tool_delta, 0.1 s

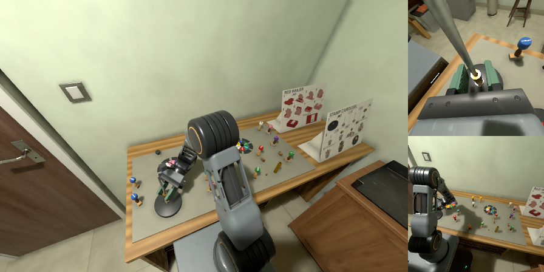R -165 576 279, -48 43 -77, -85 -1 53, 34. Base. Camera 674, 0 66 75, 100 0 0

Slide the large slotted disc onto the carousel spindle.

R500500490500500500500 B500500500
